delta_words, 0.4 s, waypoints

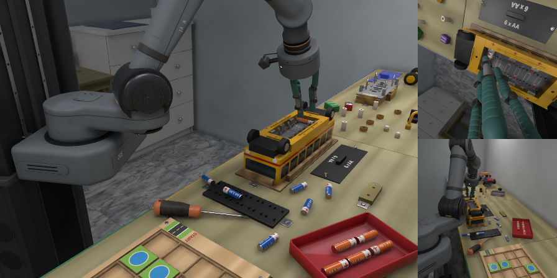R 266 327 902, 27 90 34, 38 22 -90, 28. Base. Camera 461, 0 42 91, 100 0 0

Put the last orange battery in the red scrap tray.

R right 11 down 30 away 14
